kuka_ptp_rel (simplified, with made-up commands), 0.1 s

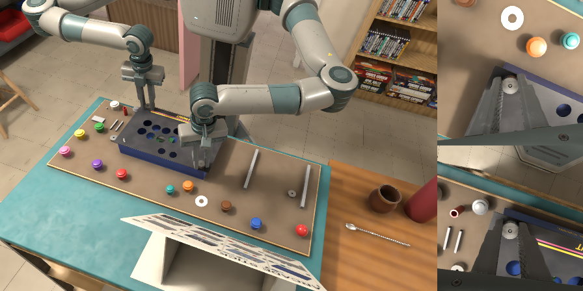R joints 79 35 -87 128 -99 94 82, 454 -119 84, 0 0 -100, -19 98 0, 22. L joints 83 33 -88 98 -97 89 -81, 620 150 84, 1 1 -100, 55 -83 0, 22. Torso joints 715. Base. Camera 1128 319 825, -62 -15 -77, -32 94 8

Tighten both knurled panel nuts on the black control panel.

R: PTP_REL {A1 -0.04, A2 0.00, A3 0.49, A4 0.08, A5 0.28, A6 0.34, A7 11.98}
R: GRIP(13.4)
L: PTP_REL {A1 0.78, A2 0.05, A3 -0.77, A4 0.02, A5 0.68, A6 -0.51, A7 -11.53}
L: GRIP(13.2)
SET_torso({t1 -2.5})
